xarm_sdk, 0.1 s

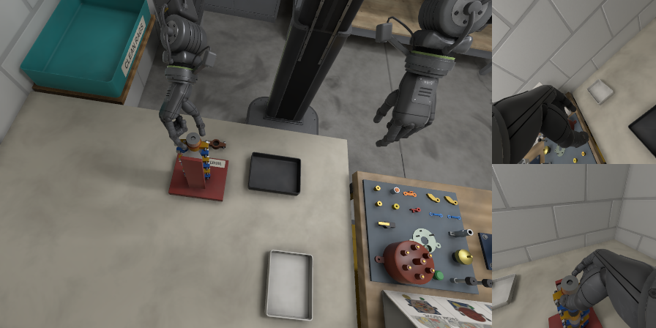R 563 -361 251, 45 53 -72, 76 -64 0, 23, tips 12 14 105, 12 65 106, 5 36 62, -9 34 54, -18 34 49. L 543 0 360, 0 0 -100, -100 0 0, 26, tips 12 -13 105, 13 -65 105, 5 -37 62, -9 -34 56, -18 -33 50. Base. Camera 823 -266 748, -40 5 -91, -11 99 11
right.set_servo_cartesian([563.4, -361.2, 251.5, 179.8, -43.6, 50.1])
right.set_gripper_position(248)
right.move_thumb(11.9, 14.4, 104.7)
right.move_index(12.3, 64.7, 105.6)
right.move_middle(5.0, 36.4, 61.9)
right.move_ring(-8.7, 34.5, 54.4)
right.move_little(-18.3, 33.6, 49.0)
left.set_servo_cartesian([543.0, 0.5, 360.0, -180.0, 0.0, -89.7])
left.set_gripper_position(269)
left.move_thumb(12.2, -12.9, 104.5)
left.move_index(12.9, -65.3, 105.2)
left.move_middle(5.2, -36.8, 62.3)
left.move_ring(-8.5, -34.0, 55.6)
left.move_little(-18.0, -33.0, 49.8)
base.move(0.0, 0.0, 0.0)

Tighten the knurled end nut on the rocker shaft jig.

right.set_servo_cartesian([562.9, -360.9, 250.6, 180.0, -55.7, 49.9])
right.set_gripper_position(260)
right.move_thumb(11.5, 14.2, 104.8)
right.move_index(12.3, 65.1, 105.6)
right.move_middle(4.9, 36.6, 62.0)
right.move_ring(-8.7, 33.6, 55.3)
right.move_little(-18.1, 33.6, 49.0)
left.set_servo_cartesian([543.1, 0.6, 359.9, -179.9, 0.0, -89.7])
left.move_index(12.9, -65.4, 105.2)
left.move_middle(5.2, -36.8, 61.6)
left.move_ring(-8.6, -33.8, 54.9)
left.move_little(-17.7, -33.1, 49.8)
